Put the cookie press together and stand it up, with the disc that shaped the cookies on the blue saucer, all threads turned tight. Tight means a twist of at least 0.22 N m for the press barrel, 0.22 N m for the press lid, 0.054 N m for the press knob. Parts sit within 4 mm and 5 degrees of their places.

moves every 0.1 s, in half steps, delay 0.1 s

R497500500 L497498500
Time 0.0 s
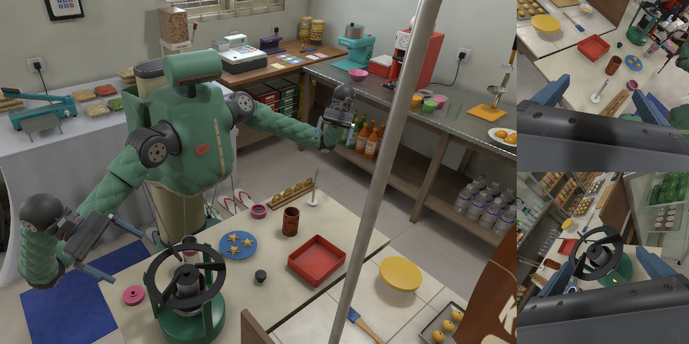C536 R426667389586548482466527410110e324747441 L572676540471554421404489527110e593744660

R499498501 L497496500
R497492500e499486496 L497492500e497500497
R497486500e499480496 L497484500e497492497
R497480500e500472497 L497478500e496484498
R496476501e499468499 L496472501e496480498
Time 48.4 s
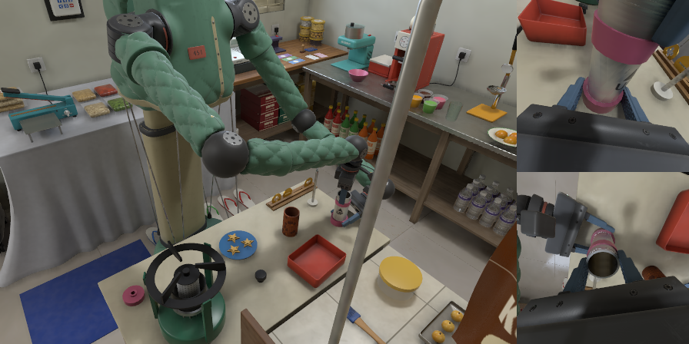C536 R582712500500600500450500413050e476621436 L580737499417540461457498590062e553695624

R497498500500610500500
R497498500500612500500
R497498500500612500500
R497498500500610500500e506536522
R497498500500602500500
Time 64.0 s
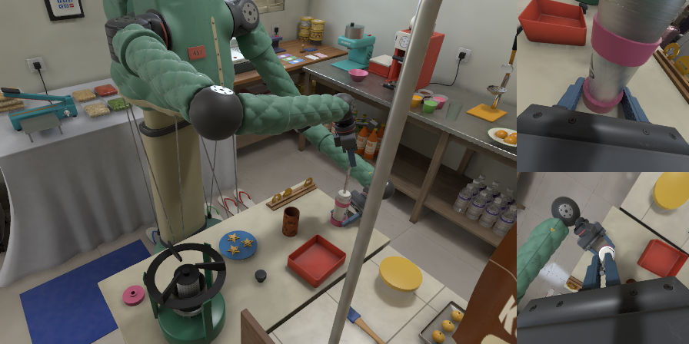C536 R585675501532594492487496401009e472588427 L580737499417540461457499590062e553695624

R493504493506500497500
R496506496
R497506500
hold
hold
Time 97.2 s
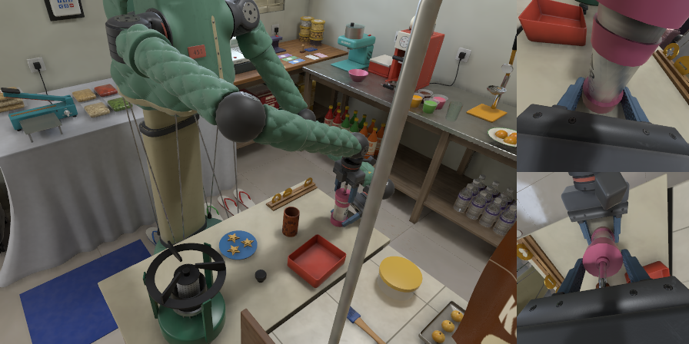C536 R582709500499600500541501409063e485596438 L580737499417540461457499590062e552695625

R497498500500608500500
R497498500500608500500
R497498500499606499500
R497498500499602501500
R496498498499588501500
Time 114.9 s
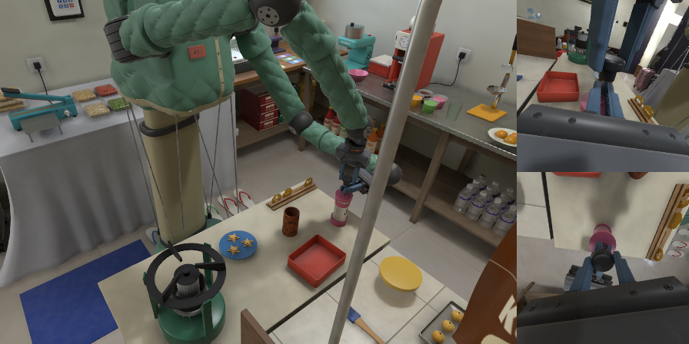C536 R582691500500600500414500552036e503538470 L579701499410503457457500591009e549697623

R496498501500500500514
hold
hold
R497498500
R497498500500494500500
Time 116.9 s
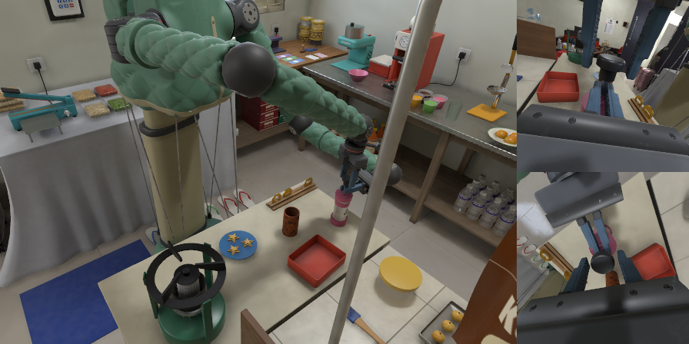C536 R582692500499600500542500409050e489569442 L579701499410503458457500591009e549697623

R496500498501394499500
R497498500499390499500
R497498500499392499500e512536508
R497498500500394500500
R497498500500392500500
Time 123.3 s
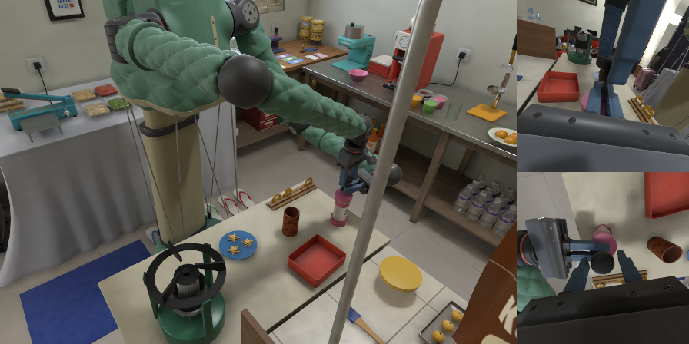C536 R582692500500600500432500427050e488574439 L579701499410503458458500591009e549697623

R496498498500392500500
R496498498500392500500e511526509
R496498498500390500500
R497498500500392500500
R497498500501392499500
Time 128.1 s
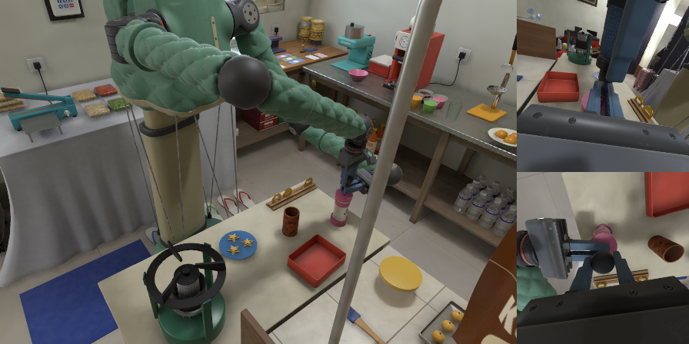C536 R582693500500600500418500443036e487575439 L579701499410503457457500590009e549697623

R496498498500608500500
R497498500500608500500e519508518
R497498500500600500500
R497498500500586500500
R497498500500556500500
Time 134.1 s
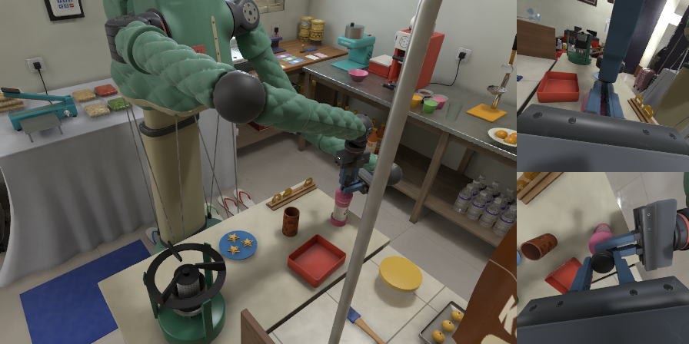C536 R582693500499600500596501527036e485582436 L579701499409503458458500591009e549697623

R497498500499612499500
R497498500499610499500
R497498500499612499500
R497498500500612500500e515516514
R497498500500612500500
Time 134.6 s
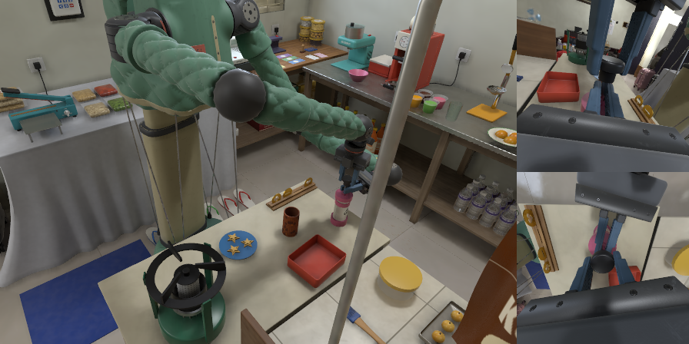C536 R582693500500600500572500430036e485582436 L579701499410503457457500590009e549696623

R497498500499610499500
R497498500499612499500
R497498500500604500500e519514515
R499498499500594500500
R499498499499580499500
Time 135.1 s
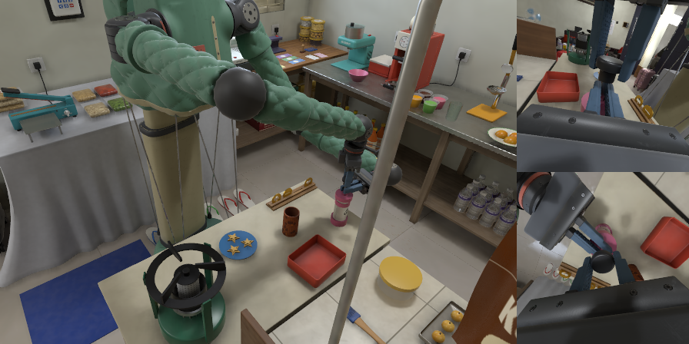C536 R582693500500600501480501402036e485581437 L579701499410503457457500590009e549697623

R499498499499568499500
R499498499500558500500
R499498499500550500500
R499498499497542500500e518514516
R499498499497538500500
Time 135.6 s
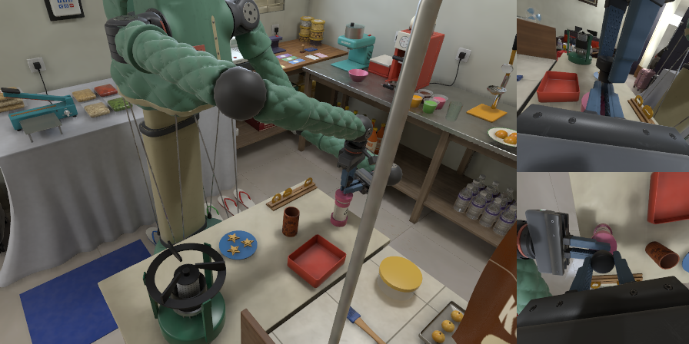C536 R582693500500600501430501429036e485580437 L579701499410503457457500590009e549697623

R499498499500534500500
R497498497500528500500
R497498497499524499500
R497498500499522499500e516512515
R499496499499516501500
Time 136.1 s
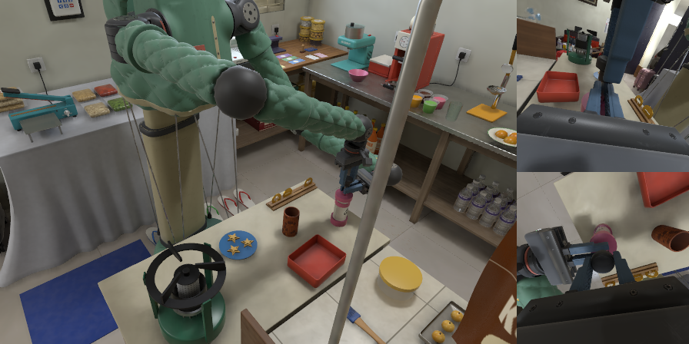C536 R582693500500600501413501451036e485580437 L579701499409503458458500591009e549697623

hold
hold
R496498498499500499500
hold
hold
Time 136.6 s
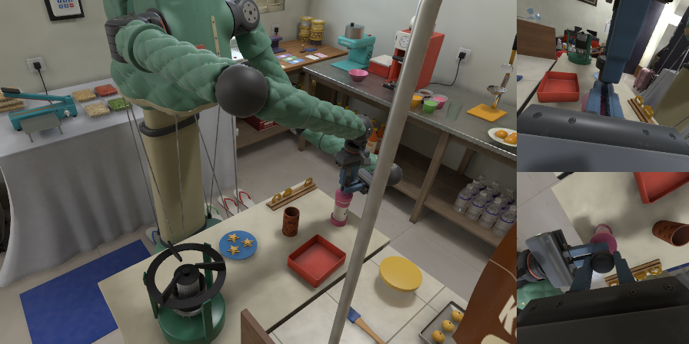C536 R582693500500600500410500456036e486579437 L579701499409503458458500591009e549697623

R499498499500512500500
R499498499500526500500
R499498499499532499500
R496498498499534499500
R496498498499534499500
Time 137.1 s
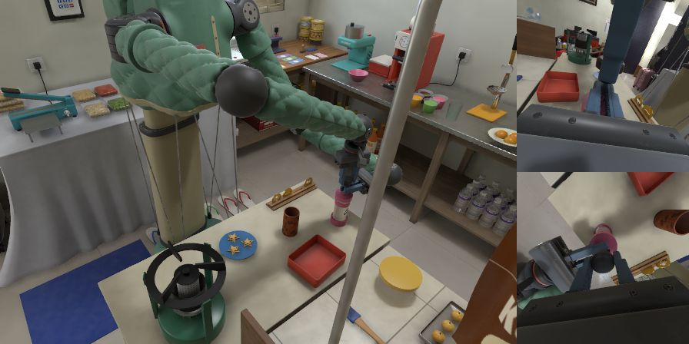C536 R582693500500600500404500473036e486579437 L579701499409503458458500591009e549697623

R496498498500534500500
R497498497500534500500
R497498497500534500500
R496498498499532501500e518510516
R496498498499534501500
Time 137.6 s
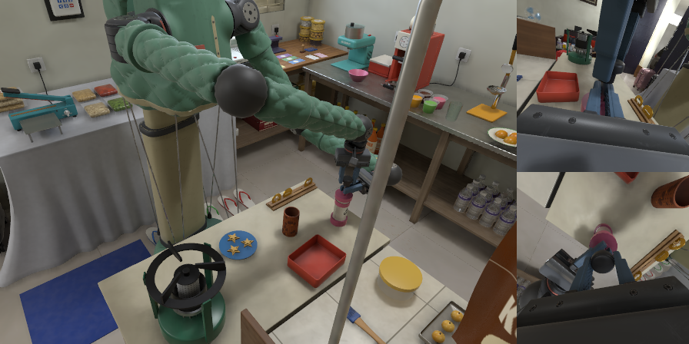C536 R582693500500600501400500504036e486579437 L579701499409503458458500591009e549697623

R497498500500534500500
R499498499499532499500
R497498497499518499500
R496498498500506500500
hold
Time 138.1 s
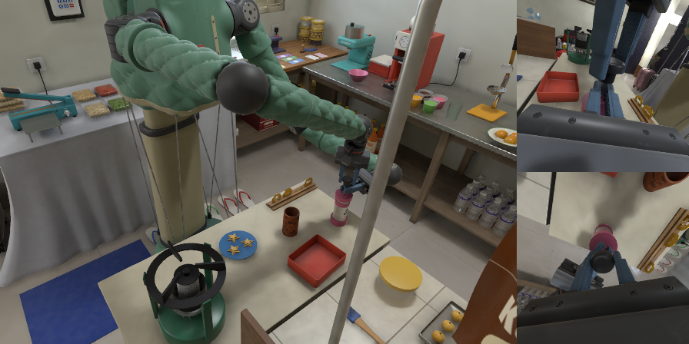C536 R582693500500600500404500528036e486578438 L579701499409503458458500591009e549696623

hold
R497498500500500500524 L499496501499500499540
L499496501499500499540
L499498501500500500540
R497498500 L497498500500500500524
hold
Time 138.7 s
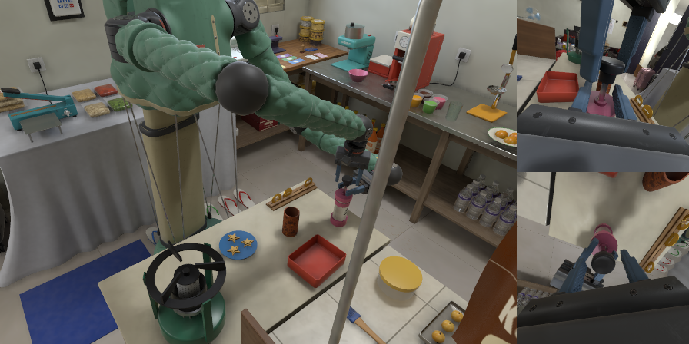C536 R582693500500600501404500528060e486578438 L579701499409503458458500591047e550696623

L497498500
hold
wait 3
R496484501 L511496506
R496462501 L534496517e544472495
R492450500499496496500 L555494528502500496500e562458503
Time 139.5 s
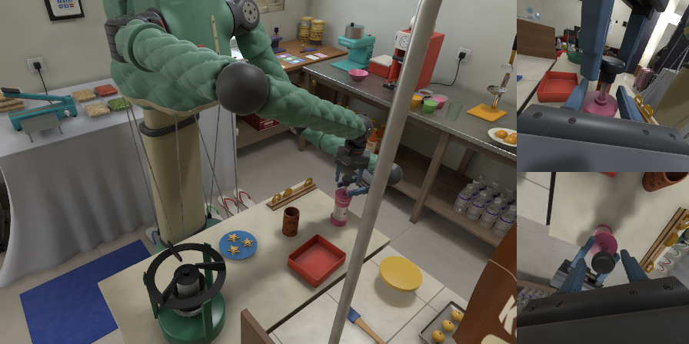C536 R582692500500600501404500528060e486577438 L580701499409503458458500591049e550696623

R483452502496490490500 L562494533503500492500e558458499
R463448507493478480500 L569490535508500485500
R441442510489464470500 L580488538513500472500e579434507
R427434512486456467500 L579484537514500468500e587420516
R423432513485454471500 L565486533511498474500
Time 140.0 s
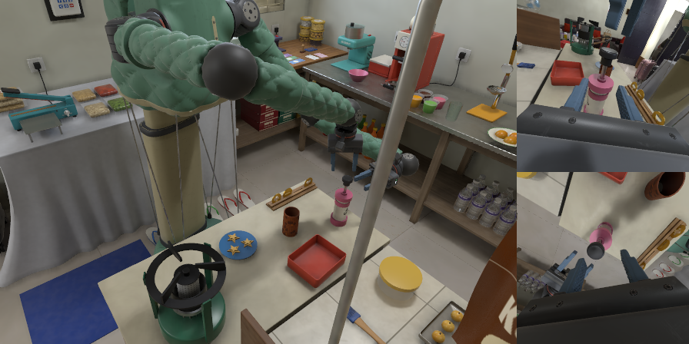C536 R575678501515599496402515512060e477565432 L599699508410516459458500591049e566685629

R434442514486462478500 L539494522508498482500
R450458510487472485500e481472493 L517498509
R467474505492482491500e494486500
R486490502497492497500e507500505
L499498499
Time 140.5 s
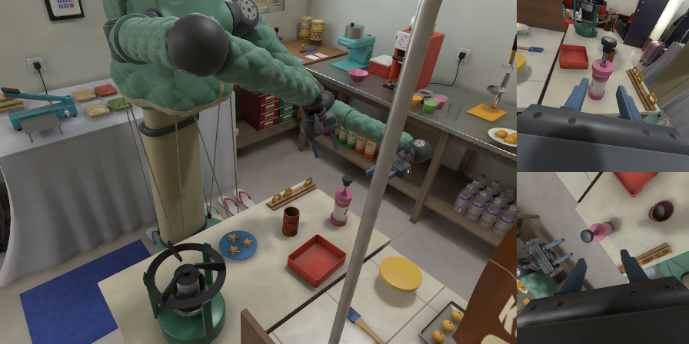C536 R560665504535593493408533478060e465552426 L609697513414531459457500590049e574676634

hold
hold
hold
hold
L493496501
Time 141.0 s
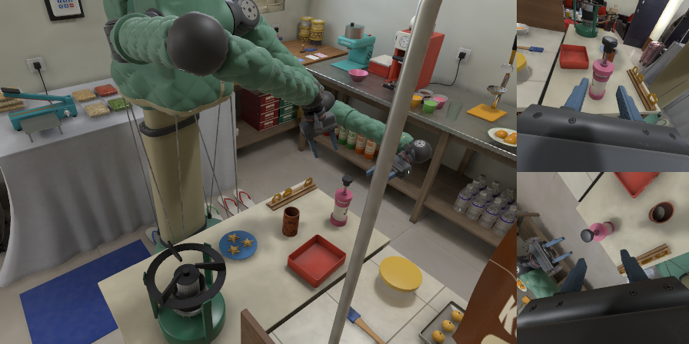C536 R560665504535593493408533478060e465551426 L609698513414531459457500590049e574676634

R496498501
hold
hold
L497498500
hold
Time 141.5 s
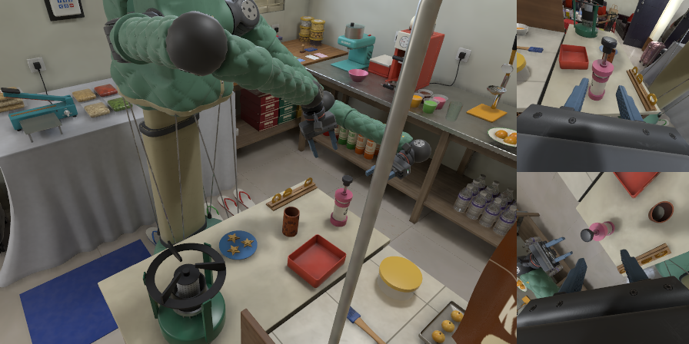C536 R560665504535593493408533478060e465551426 L608697513414531459457500590049e574676634

hold
hold
hold
hold
hold
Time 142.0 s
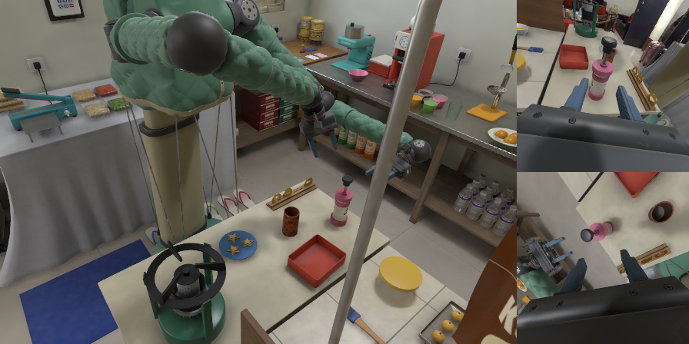C536 R560665504535593493408533478060e465551426 L608697513414531459457500590049e574676634

done
